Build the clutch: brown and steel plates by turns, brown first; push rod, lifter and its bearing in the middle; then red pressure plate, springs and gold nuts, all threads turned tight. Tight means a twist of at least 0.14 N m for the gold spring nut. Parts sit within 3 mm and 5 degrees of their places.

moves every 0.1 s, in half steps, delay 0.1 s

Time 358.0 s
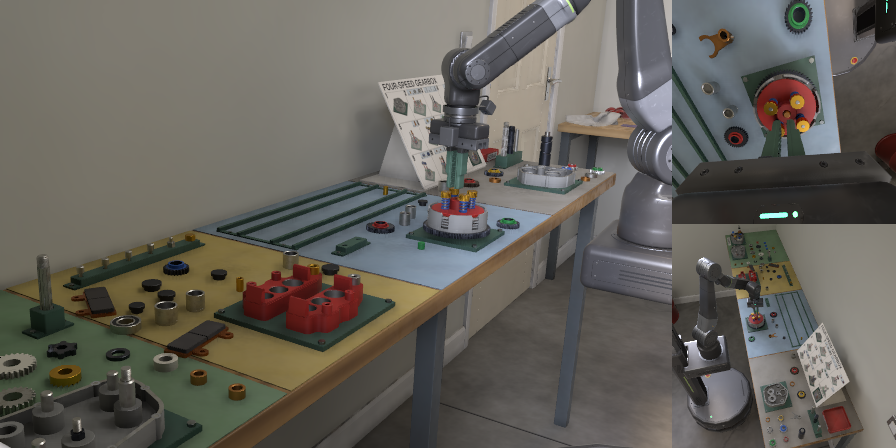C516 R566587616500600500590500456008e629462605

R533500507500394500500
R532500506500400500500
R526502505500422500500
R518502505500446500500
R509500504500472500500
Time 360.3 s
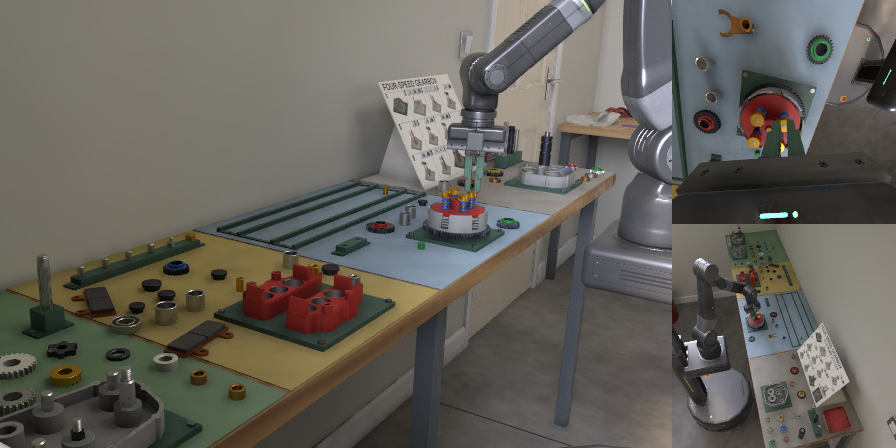C516 R573589617500600500591500459008e632461606

R498520499500592500500
R498520499500592500500
R498520499500584500500
R498512499500554500500
R500504500
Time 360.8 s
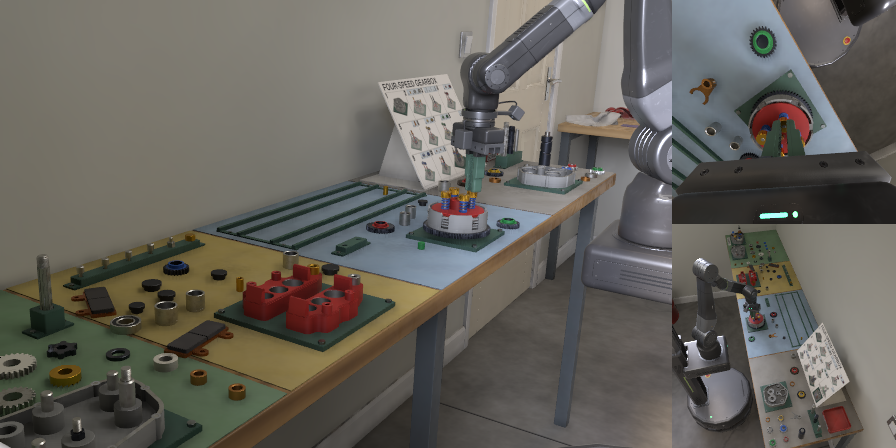C516 R573589617500600500535500406007e632461606

R499494502
R500488500
R500488500
hold
hold
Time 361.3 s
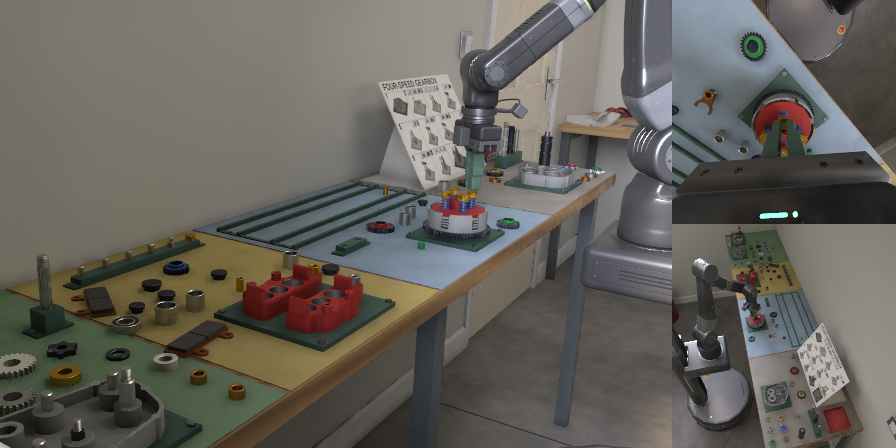C516 R572587617500600500532500405008e634460606

hold
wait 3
R501500498500484500500
R499500494500464500500
R495500492500438500500
R495498490500416500500
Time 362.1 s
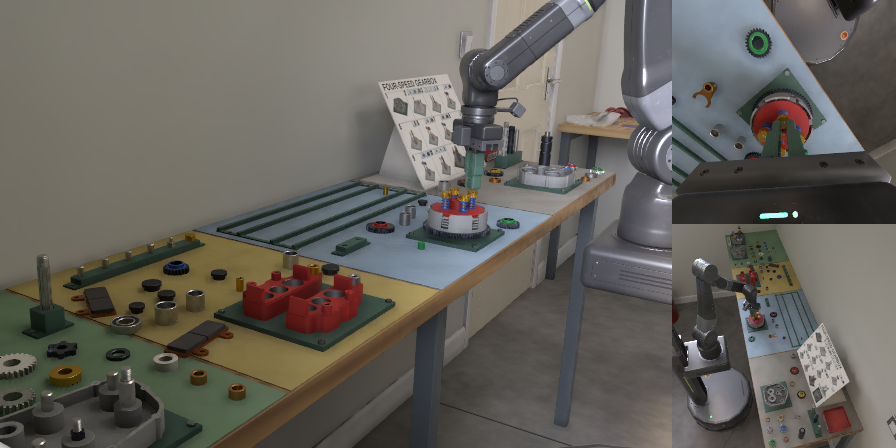C516 R572587616500600500549500413008e633460606

R493498488500406500500
R493498488498402499500
R493500488498400499500
R493502486500400500500
R493502486500400500500
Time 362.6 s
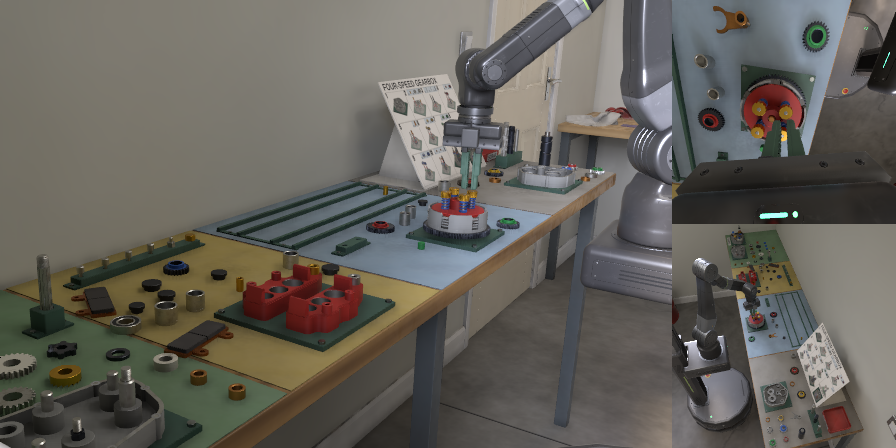C516 R570587613500600500599500485008e632461604

R493500488500400500500
R493500488500402500500
R493500488500408500500
R497500491498428499500
R499500494498452499500
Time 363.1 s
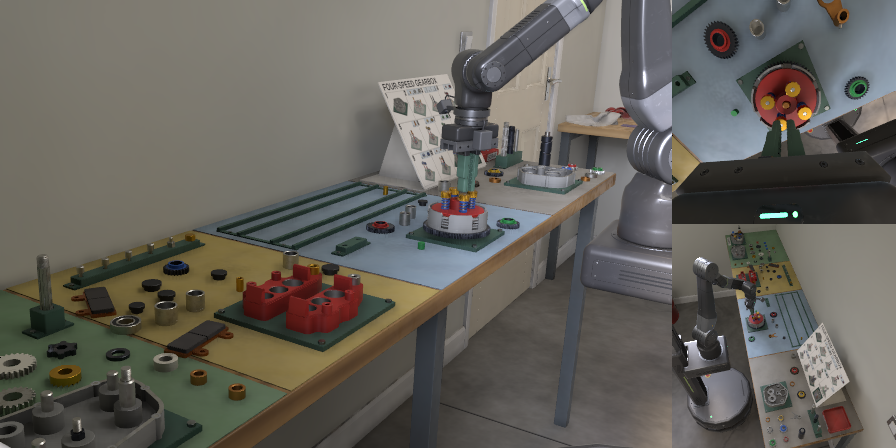C516 R567587609500600501574499568008e630461603

R499500497499476502500
R500500500
hold
hold
hold
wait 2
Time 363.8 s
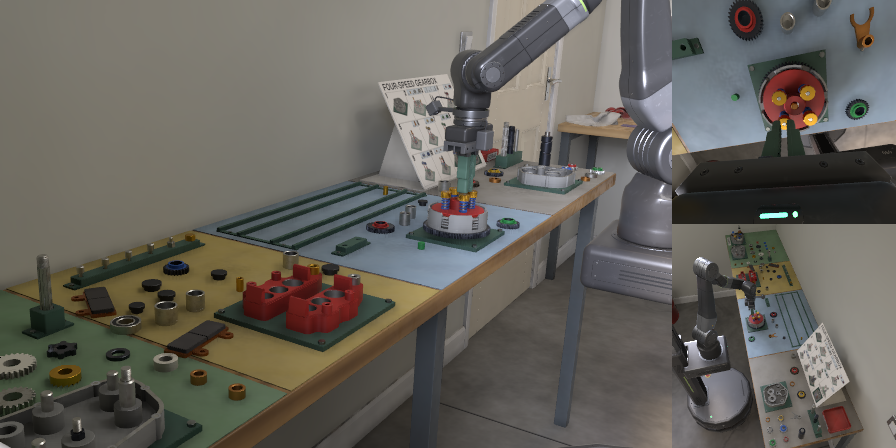C516 R567587609500600500562500578008e630461603

R502506501
R502514501
R502518501
R502518501
hold
R502520501501502498500
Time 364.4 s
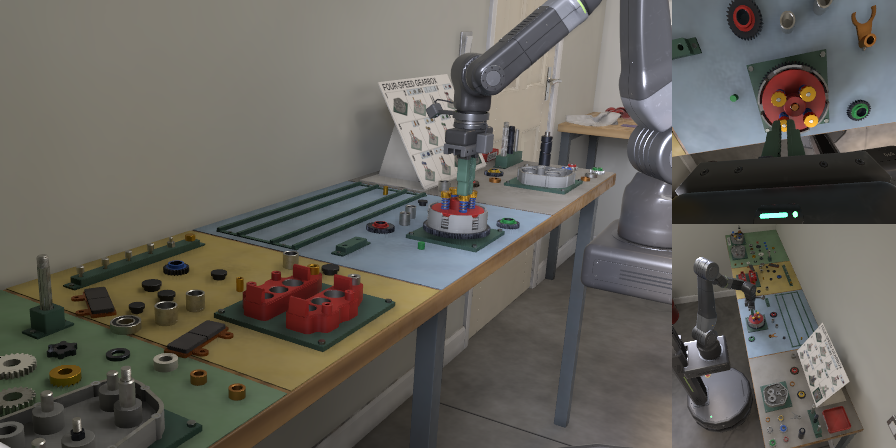C516 R567589609500600500562500578008e629462603

R502520501501512498500
R502520501498522499500
R502520501498526499500
R502520501501532498500
R502520501501556498500
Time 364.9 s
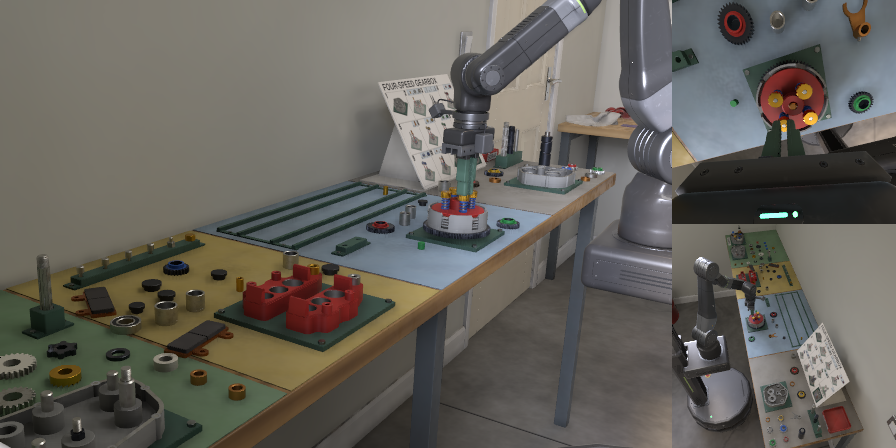C516 R567589609500600500574500567008e629462603

R502520501500584500500
R502520501500598500500
R502520501500600500500
R502520501500600500500
R502520501498602499500
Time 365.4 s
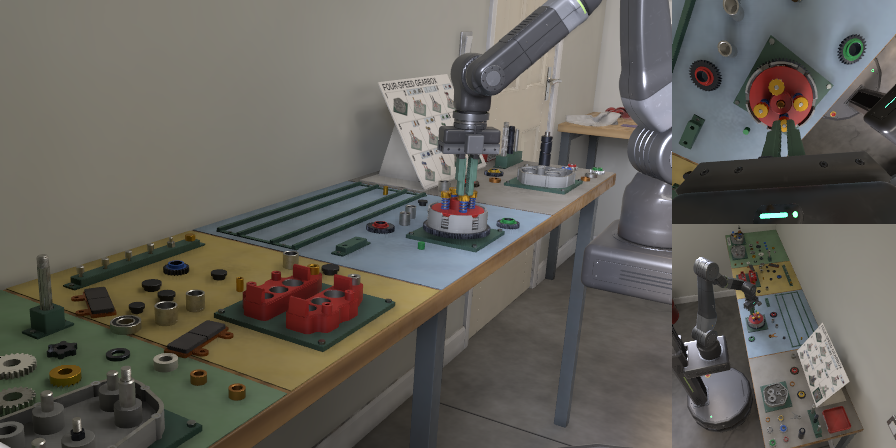C516 R567589609500600500600500494008e629462603

R502520501500602500500
R503520499501602498500
R503520499500602500500
R500518500500594500500
R500510500500560500500
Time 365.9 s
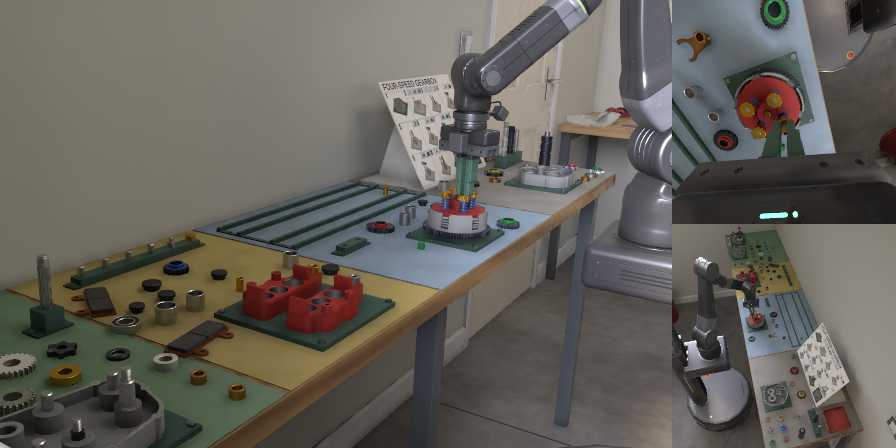C516 R567589609500600500555500416008e629462603

R500502500
R500494500
R500488500
R502488501
R502494501
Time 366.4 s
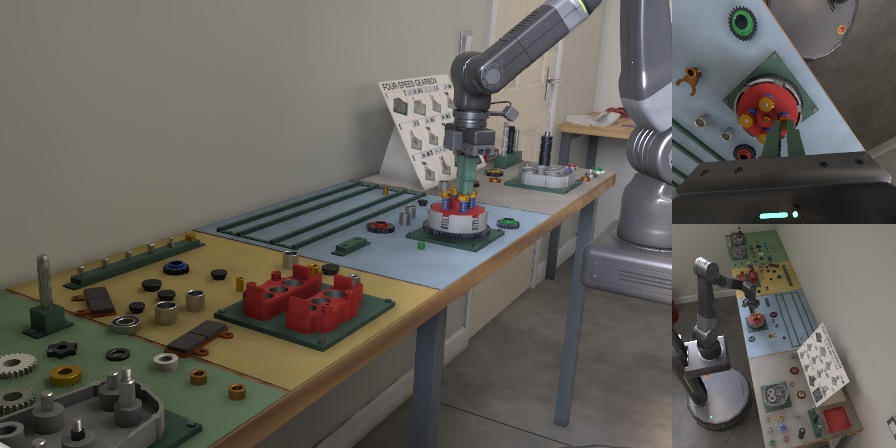C516 R567587609500600500539500408008e631461603

hold
hold
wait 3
R501500506498486499500
R500500512498468499500
R496498521500446500500
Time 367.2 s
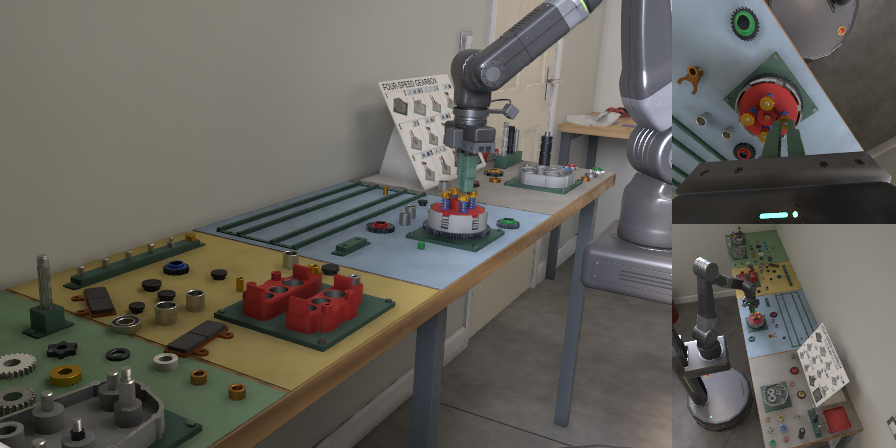C516 R567587610501600500546499411008e630461604

R495498530500426500500
R494500534500414500500
R494502534499408502500
R494502534499410502500
R496502533500418500500
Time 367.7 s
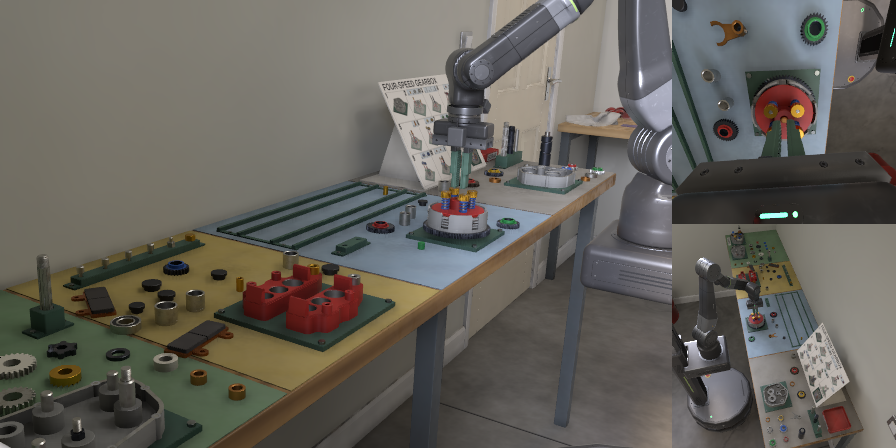C516 R565587618500600499594500466008e628462607

R497500524500436500500
R497500515500458500500
R500500507500478500500
hold
hold
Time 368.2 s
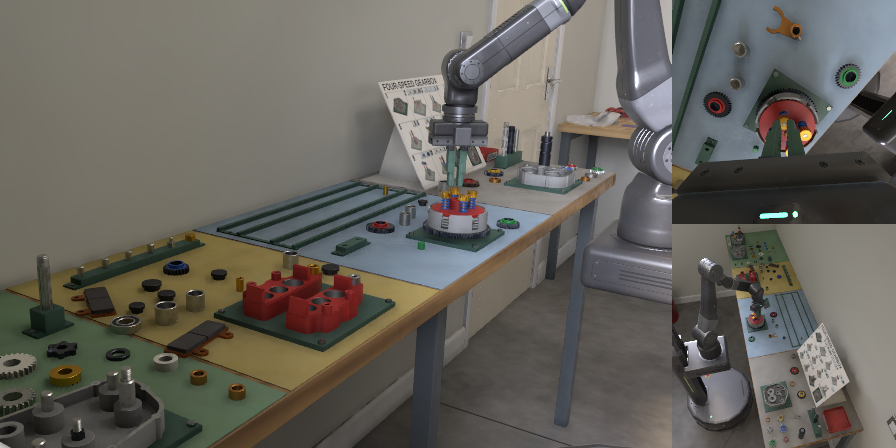C516 R564587623501600499600499509008e627462608

hold
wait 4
R502506501502500501500
R502514501
R501516498
R503516499500502500500
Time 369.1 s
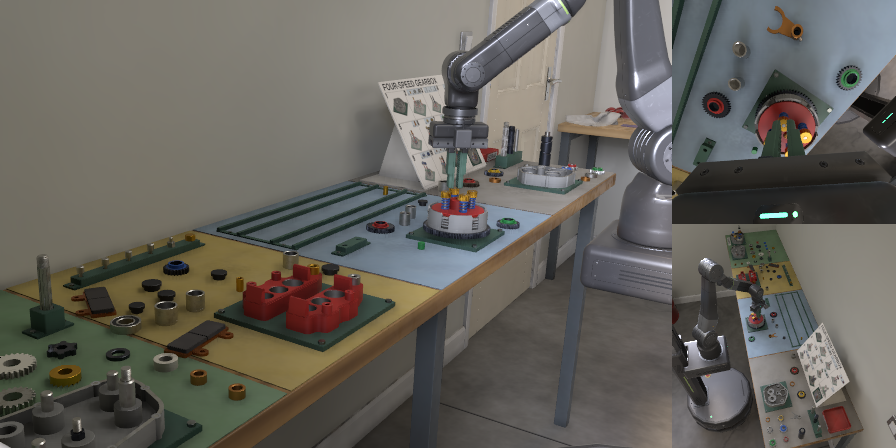C516 R564589623500600500600500508008e626463608

R502518501500510500500
R502518501500522500500
R502518501500528500500
R501518498500532500500
R501518498500560500500
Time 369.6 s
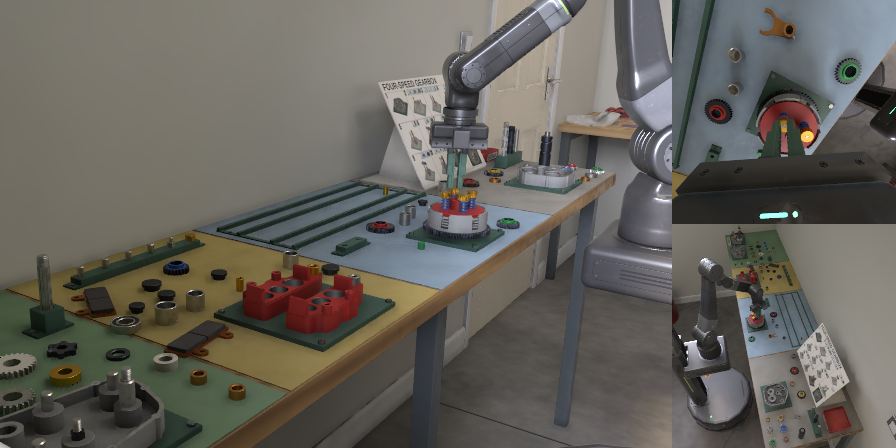C516 R564589623500600500599500490008e626463608

R501518498500592500500
R499518497500606500500
R497518501500608500500
R497518501500608500500
R499516502500600500500
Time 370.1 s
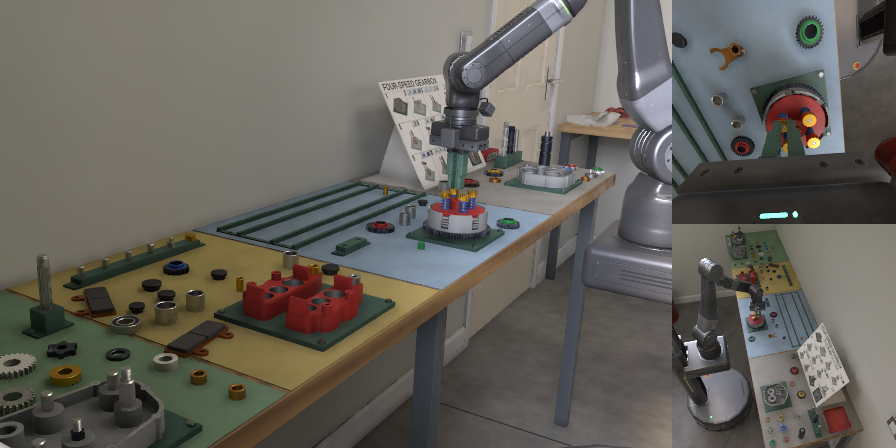C516 R564589622500600500560500420007e626463608

R499510502500564500500
R500502500
R502494501
R502486501
hold
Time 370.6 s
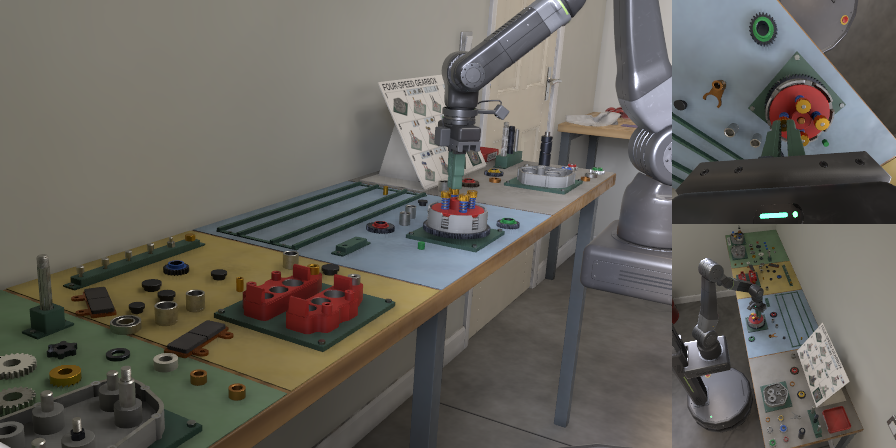C516 R564588623500600500526500403008e627462608

R501494498
hold
hold
hold
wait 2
R499500497500484500500
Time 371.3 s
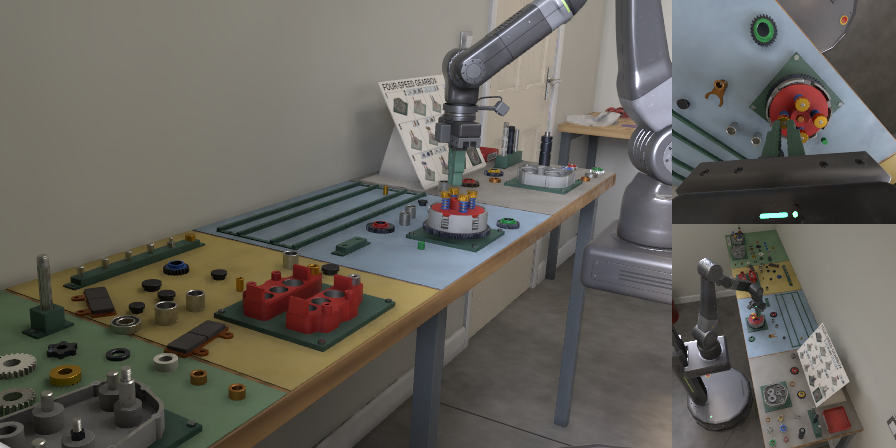C516 R564587622500600500526500403008e627462608

R497500493500462500500
R493498488500434500500
R489498484500412500500
R489500481500400500500
R489502481500396500500
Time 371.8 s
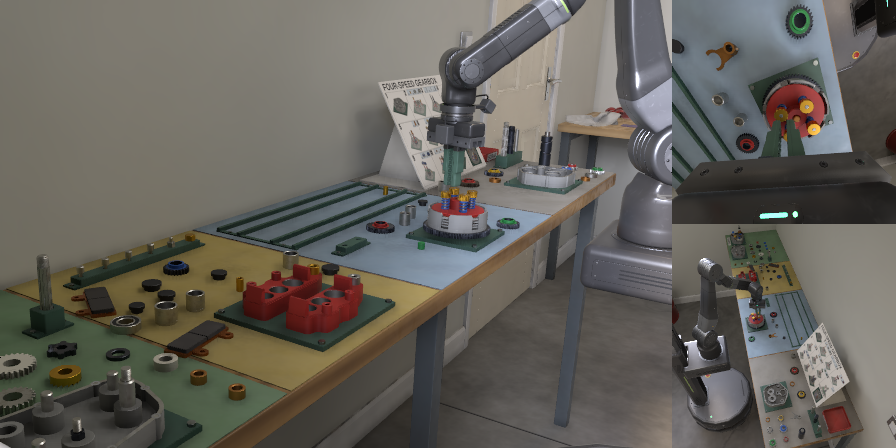C516 R562587619500600500580500440008e626463606

R489502481500398500500
R489500484500404500500
R491500487500424500500
R497500491500448500500
R499500494500474500500
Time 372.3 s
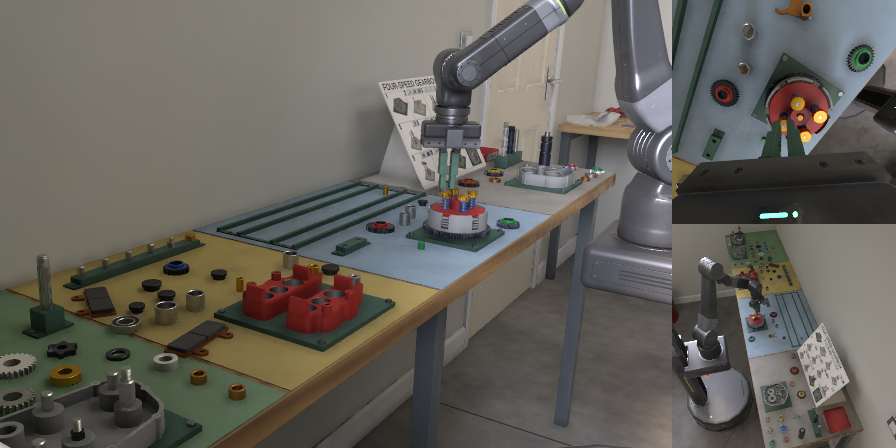C516 R559587615500600501599500513008e624464605

hold
hold
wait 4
R503506502497498501500
R504514500
R503518499
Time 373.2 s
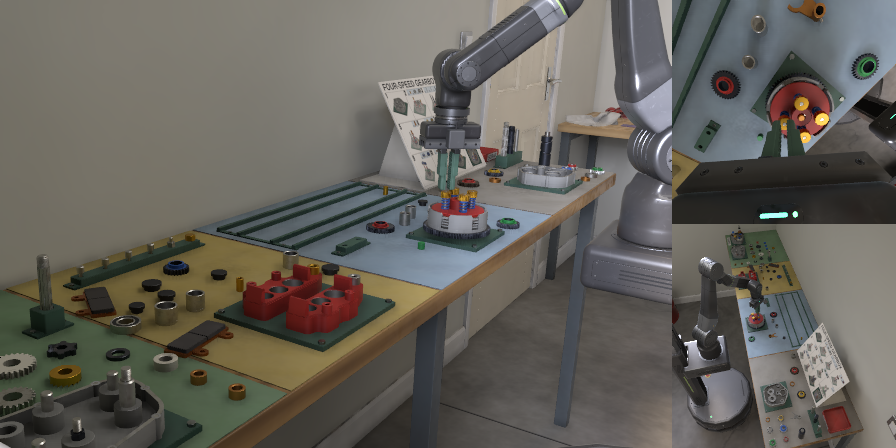C516 R559589615500600500599500517008e623464605

R501516498500502500500
R501518498500512500500
R503518499498522499500
R501518498498526499500
R501518498500532500500
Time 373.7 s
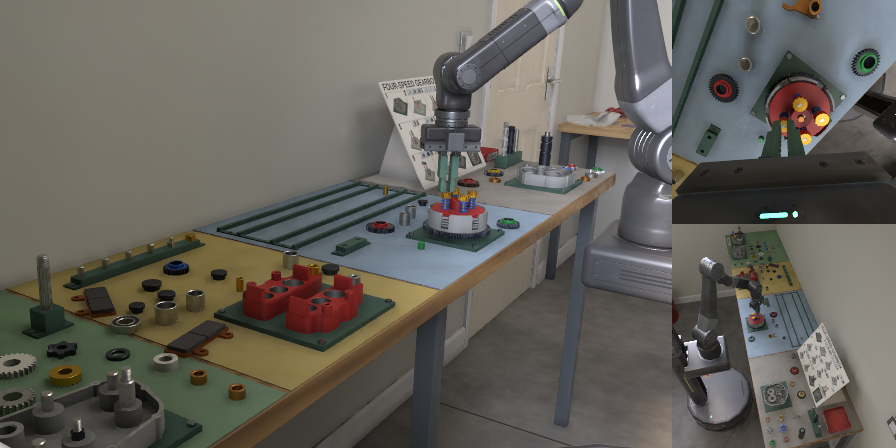C516 R559589615500600500600500507008e623464605

R501518498500560500500
R501518498498592499500
R501518498498606499500
R501518498500608500500
R504518498498608499500
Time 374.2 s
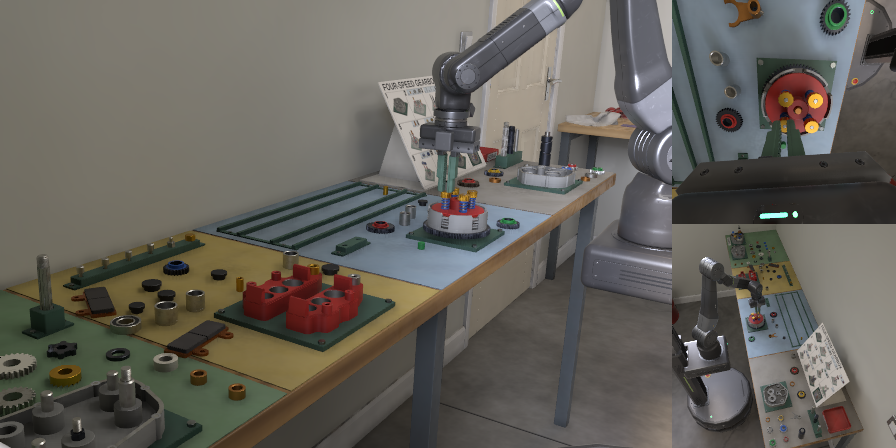C516 R559589615500600500580500440008e623464605

R502518497498600499500
R501510498500564500500
R504502498500524500500
R504494498
R503486499
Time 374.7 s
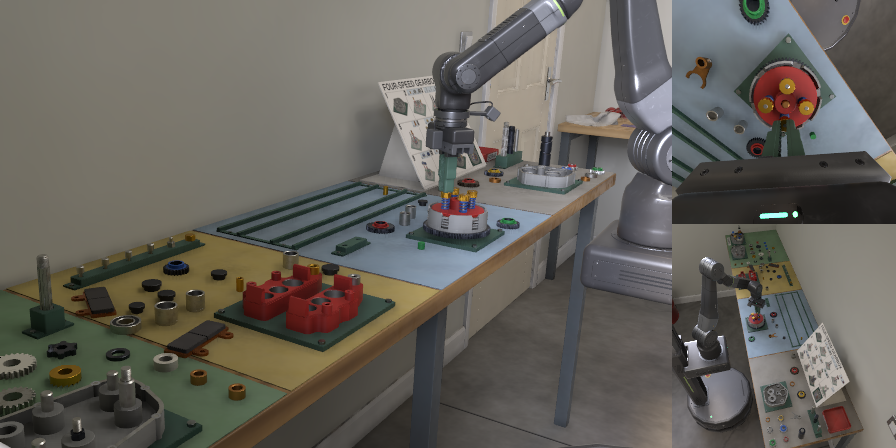C516 R559589614500600500534500406008e623464605

hold
R502494501
hold
hold
hold
